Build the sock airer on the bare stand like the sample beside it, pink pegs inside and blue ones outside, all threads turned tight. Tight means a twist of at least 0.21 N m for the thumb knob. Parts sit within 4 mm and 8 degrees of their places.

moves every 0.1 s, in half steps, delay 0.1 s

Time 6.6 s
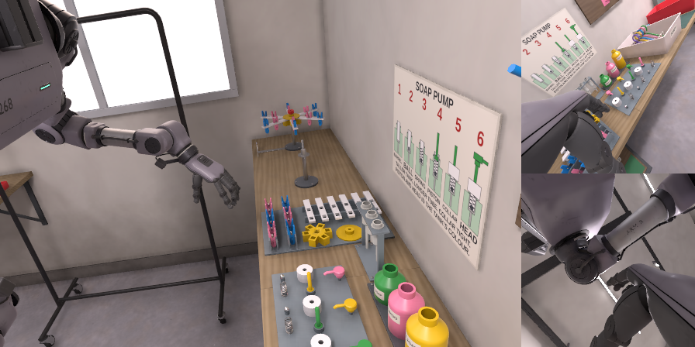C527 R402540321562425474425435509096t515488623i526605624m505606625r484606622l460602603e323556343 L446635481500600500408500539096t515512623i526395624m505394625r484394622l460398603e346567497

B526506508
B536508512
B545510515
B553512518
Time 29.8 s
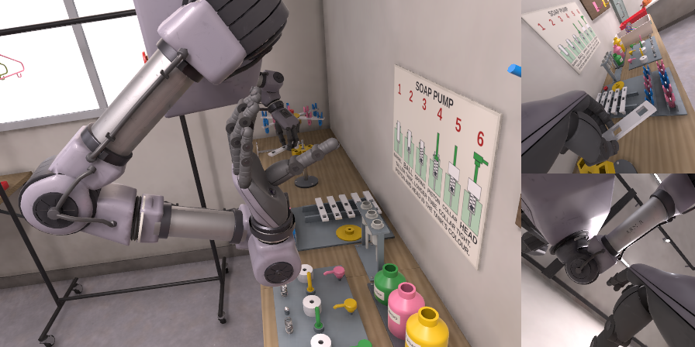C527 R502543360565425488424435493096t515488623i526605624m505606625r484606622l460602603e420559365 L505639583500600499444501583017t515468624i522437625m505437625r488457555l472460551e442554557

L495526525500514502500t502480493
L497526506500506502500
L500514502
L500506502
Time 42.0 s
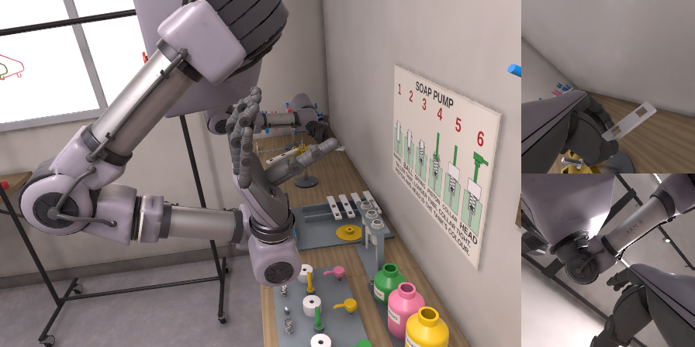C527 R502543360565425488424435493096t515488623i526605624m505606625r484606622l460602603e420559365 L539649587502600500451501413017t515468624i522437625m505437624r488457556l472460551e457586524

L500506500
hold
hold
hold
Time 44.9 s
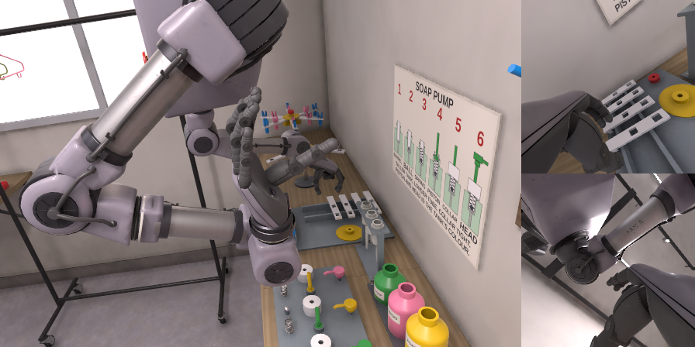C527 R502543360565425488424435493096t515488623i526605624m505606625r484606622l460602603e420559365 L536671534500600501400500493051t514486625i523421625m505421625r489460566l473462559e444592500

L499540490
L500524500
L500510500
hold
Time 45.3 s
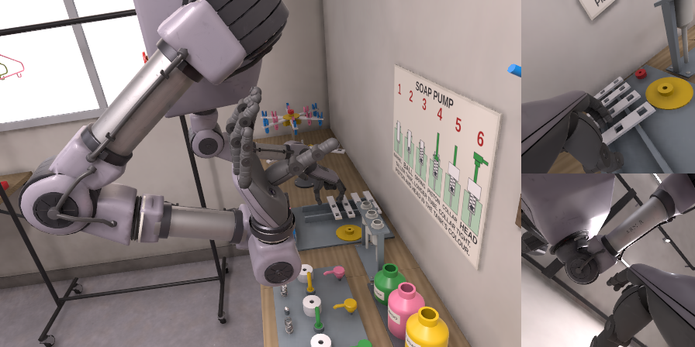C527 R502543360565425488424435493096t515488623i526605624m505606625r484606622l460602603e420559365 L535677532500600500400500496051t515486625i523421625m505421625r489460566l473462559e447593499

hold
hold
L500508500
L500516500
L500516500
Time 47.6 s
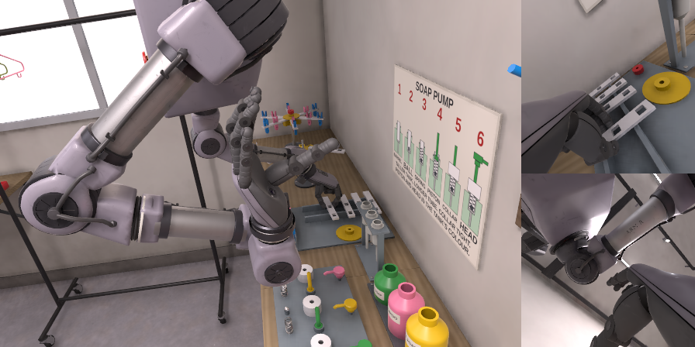C527 R502543360565425488424435493096t515488623i526605624m505606625r484606622l460602603e420559365 L535681532500600500400500496017t515469624i522437625m505438625r489460563l473462557e448593499

Lt501482495l500500498
Li499510497r500500497l500500498
Lt502483495i499508497m500509497l500499498
Lt502484495m500508497r500499497l500499498
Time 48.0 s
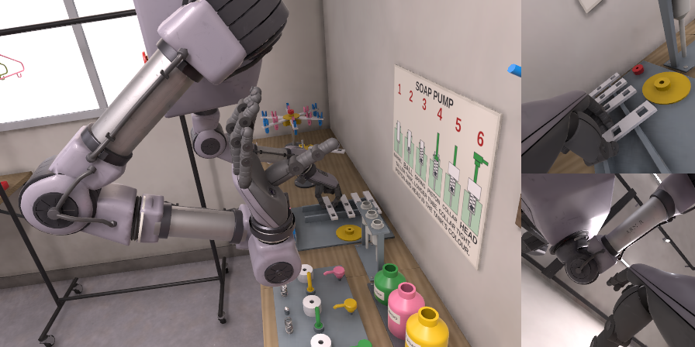C527 R502543360565425488424435493096t515488623i526605624m505606625r484606622l460602603e420559365 L535681532500600500400500496017t514470624i522438625m505438625r489460559l473462554e448593499

Lt502486496i499507498m500507497l500499498
L500496500t502487496i500506498r500499498l500499498
L500482500m500506497r500499499
L500466502t502488497m500506498r500499499l500499499
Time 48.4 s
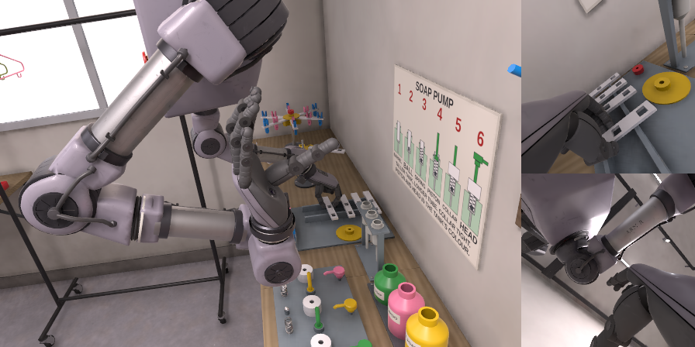C527 R502543360565425488424435493096t515488623i526605624m505606625r484606622l460602603e420559365 L535680532500600500400500496017t514470624i522437625m505438625r488459557l472461552e447593499

L497448508t502487496r500499499
L494438521t502485495i499508498m500507497r500499499
L487436546498502500500
L482440569t501485496m500508497
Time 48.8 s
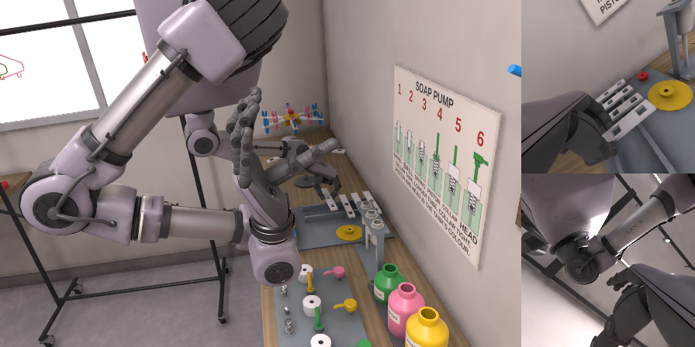C527 R502543360565425488424435493096t515488623i526605624m505606625r484606622l460602603e420559365 L533668537500600500400500496017t515470624i522437625m505438625r488457556l472460551e441591505

L477440581500502502500t501484496
L477440581500504502500
L477440581
L475440583t502485496
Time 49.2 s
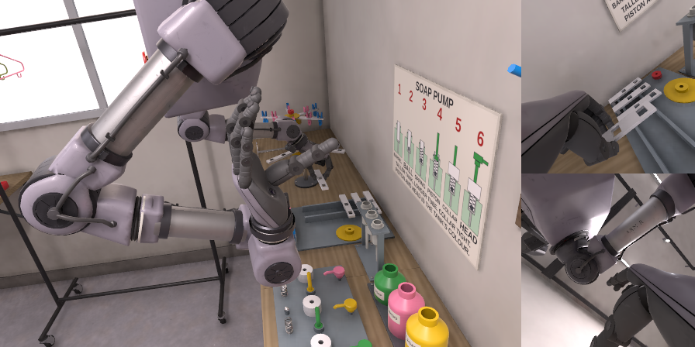C527 R502543360565425488424435493096t515488623i526605624m505606625r484606622l460602603e420559364 L529657551499600500400499498017t514470624i522437625m505438626r488457555l472460551e434581524

L477442579500502500500t502487496i499507498m500507497
L477442581t501488496i500506498m500506497
L479444577500502500500t501489497m500506498
L482454569498502500500
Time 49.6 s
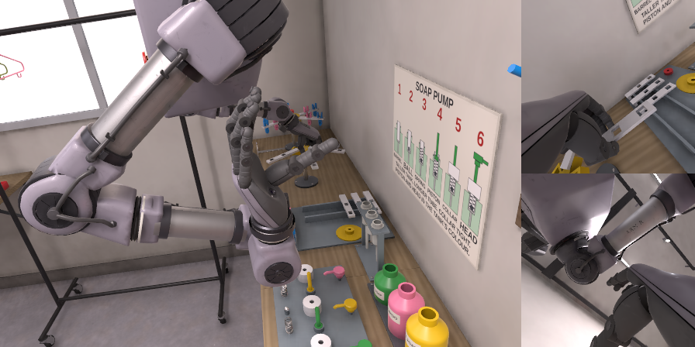C527 R502543360565425488424435493096t515488623i526605624m505606625r484606622l460602603e420559364 L524644568499600500400499499017t515470624i522437625m505438625r488457555l472460551e430564544

L489486542t501486496i500507498
L494512521m500507497
L496520504
Lt502486496
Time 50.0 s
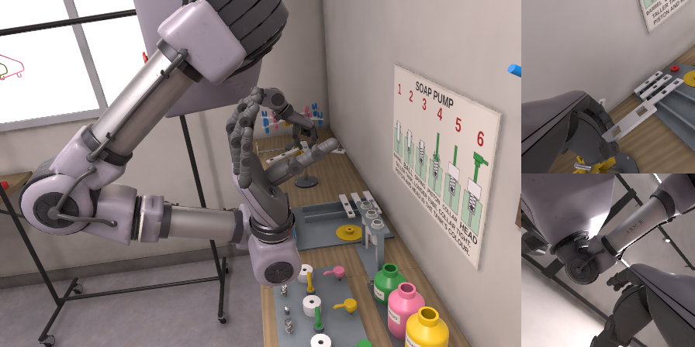C527 R502543360565425488424435493096t515488623i526605624m505606625r484606622l460602603e420559365 L522642576499600499400499500017t514470624i522438625m505438626r488457555l472460551e431561547

L500502502502502502500
hold
L500502500500500500500
L500500500
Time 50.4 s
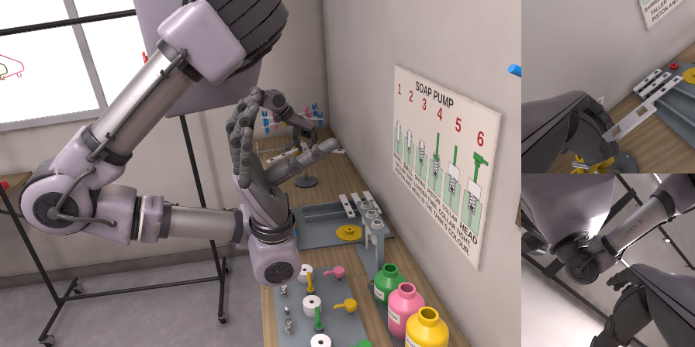C527 R502543360565425488424435493096t515488623i526605624m505606625r484606622l460602603e420559365 L522643576499600500400499501017t514470624i522438625m505438625r488457555l472460551e431561547

hold
hold
hold
L500502500498502500500
L500504500496502498500
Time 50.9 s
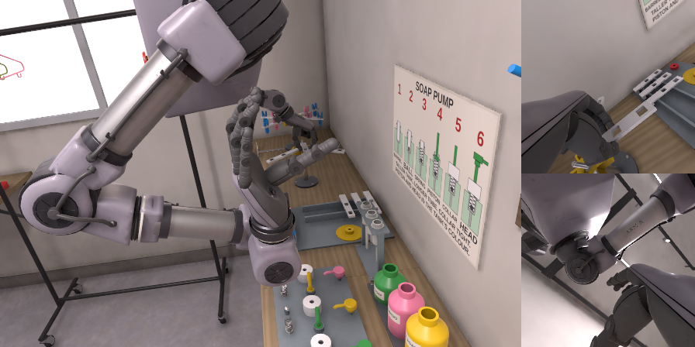C527 R502543360565425488424435493096t515488623i526605624m505606625r484606622l460602603e420559365 L522643576499600499400499502017t514470624i522438625m505438625r488457555l472460551e431561547

L502504502496502498500
L500506500
L500508498
L496508498
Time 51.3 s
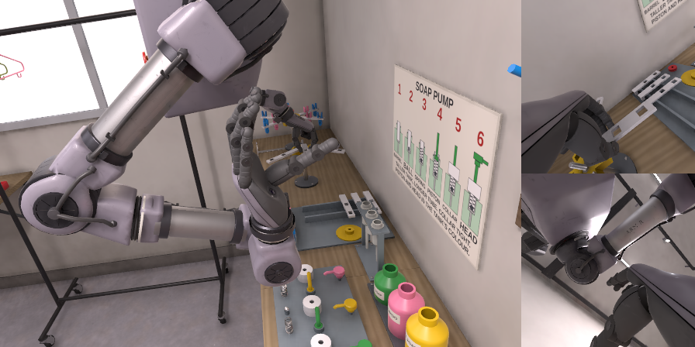C527 R502543360565425488424435493096t515488623i526605624m505606625r484606622l460602603e420559365 L522645576500600497400500502017t514470624i522438625m505438625r488457555l472460551e432562547

L498508500
L500510500502500500500
L502512500
L500512500502500500500
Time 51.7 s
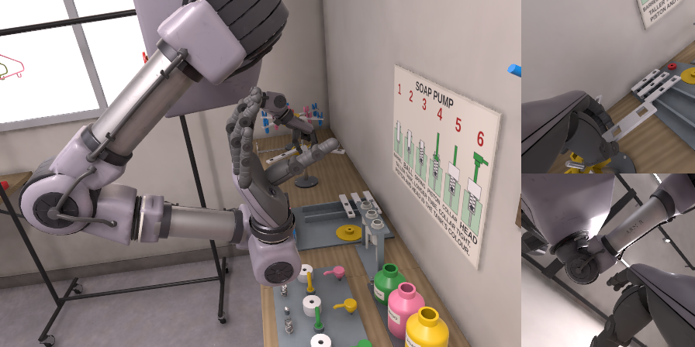C527 R502543360565425488424435493096t515488623i526605624m505606625r484606622l460602603e420559365 L522647576500600498400500502017t514470624i522438625m505438625r488457555l472460551e433564545

L500510500
L500512500502500500500
L500512500
L500512500502500502500
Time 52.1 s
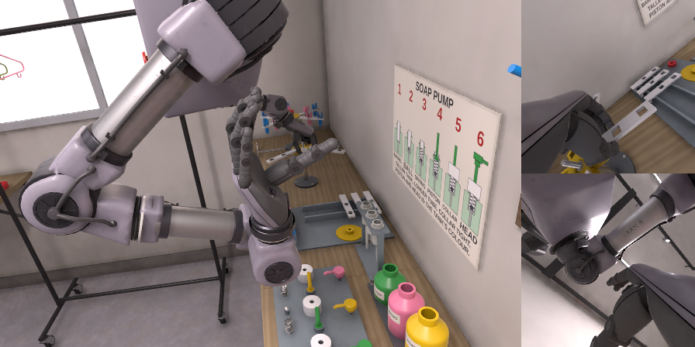C527 R502543360565425488424435493096t515488623i526605624m505606625r484606622l460602603e420559365 L522649576500600499400500502017t514470624i522438625m505438625r488457555l472460551e433566544

hold
hold
hold
L500498500t501490497i500505498m500505498
Lt500497500i500501500m500501500
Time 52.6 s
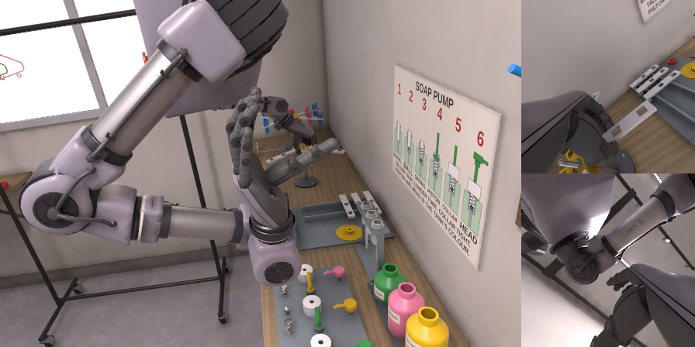C527 R502543360565425488424435493096t515488623i526605624m505606625r484606622l460602603e420559365 L522650576499600500400499502017t514470624i522438625m505438625r488457555l472460551e434567543

Lt500501500i500499500m500499500
L500498500
Li500499500m500499500
L500494500t500501500i500499500m500499500
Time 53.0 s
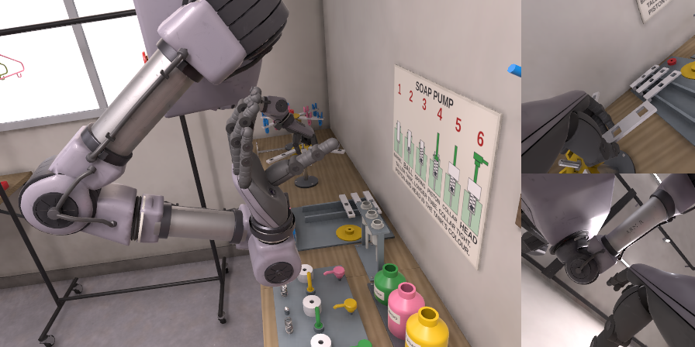C527 R502543360565425488424435493096t515488623i526605624m505606625r484606622l460602603e420559365 L522649576499600500400499502021t514472625i522436625m505437626r488457555l472460551e434567543

L500480500t500503500i500497500m500497500
L497464494500498500500t500507500i501493500m500492500r500501503l500501503
L490454469500492500500t501509500i501490500m500490500r500503506l501502505
L483456436500486498500t501510500i501489500m500488500r500502508l501502506
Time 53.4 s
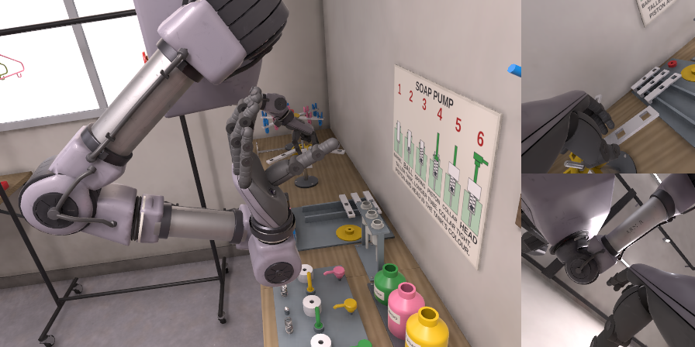C527 R502543360565425488424435493096t515488623i526605624m505606625r484606622l460602603e420559365 L522644575499600500400499501030t514477625i522431625m505431626r488458557l472461553e429561546

L476462412500482498500t501508500i501491500m500491500r500502506l500501505
L475466408500480498500r500500504
L481472422500482498500t500502500l500500502
L486482445498488500500r500500502
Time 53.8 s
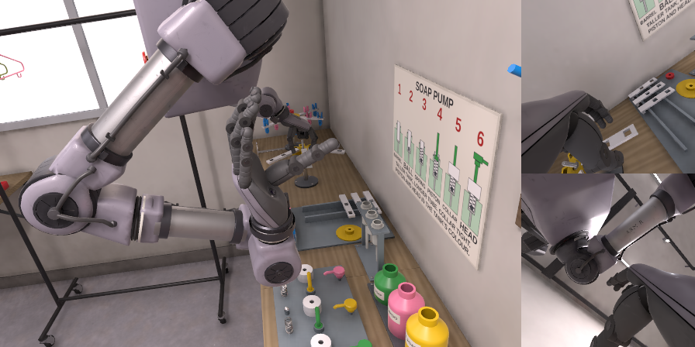C527 R502543360565425488424435493096t515488623i526605624m505606625r484606622l460602603e420559365 L517636558500600501401500488050t515486625i523421625m505421626r489460565l473462558e418557542

L493490471498492500500
L497496488
hold
hold
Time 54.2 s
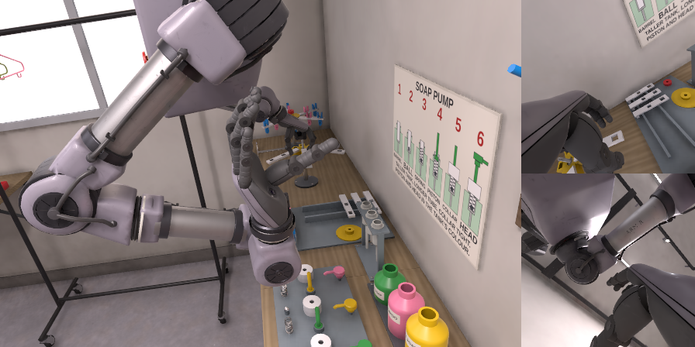C527 R502543360565425488424435493096t515488623i526605624m505606625r484606622l460602603e420559365 L516634553500600500401500483050t515486625i523421625m505421626r489460566l473462559e416557540

hold
R500496500 L500496500
R500482500e500482500 L500484500e500484500
R500466500e500466500 L500466500e500466500
R500452500e498454500 L500450500e501448506
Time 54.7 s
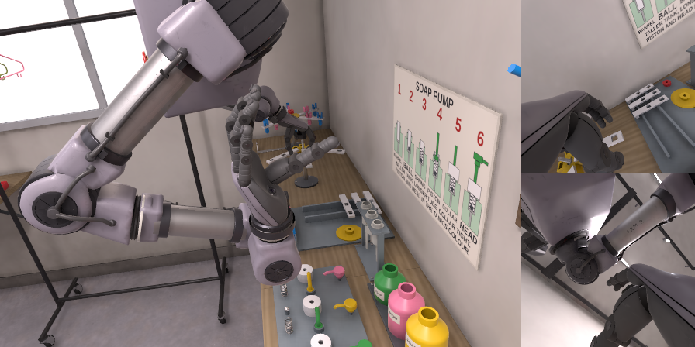C527 R502540360565425488424435493096t515488623i526605624m505606625r484606622l460602603e420555365 L516632553500600500401500484050t515486625i523421625m505421626r489460566l473462559e416553541

R500450500e498454500 L500448500e499444510
R500450500e498454500 L500450502e501448508
R500456500e500456500 L500458500e500456500
R500468500e504462500 L500468500e499472488
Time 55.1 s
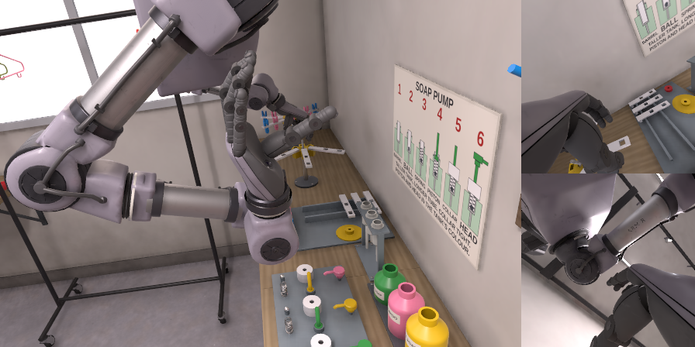C527 R502530360565425488424435493096t515488623i526605624m505606625r484606622l460602603e420546365 L516621553500600500401500483050t515486625i523421625m505421626r489460566l473462559e416543542

Re504476500 Le500490484
hold
hold
hold
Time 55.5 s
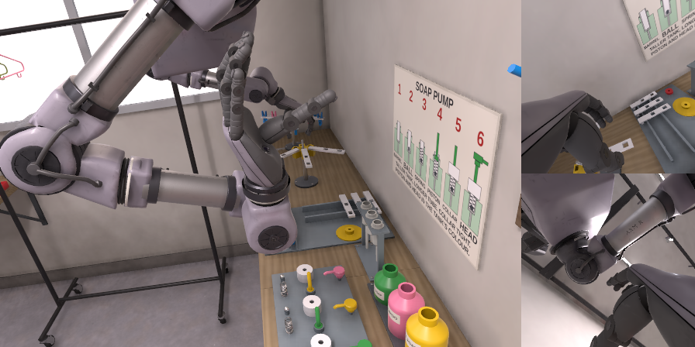C527 R502527360566425488424435493096t515488623i526605624m505606625r484606622l460602603e420543365 L516619553500600500401500483050t515486625i523421625m505421626r489460566l473462559e416542540

R500498500
B501501499
B506507492
B516517479
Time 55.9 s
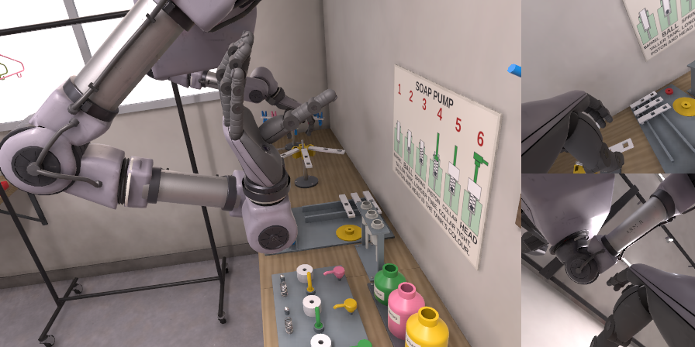C527 R502527361565425487424435493096t515488623i526605624m505606625r484606622l460602603e420543366 L517619553500600500401500484050t515486625i523421625m505421626r489460566l473462559e417542542

B528529465
B537537456
B538538454
B534534458
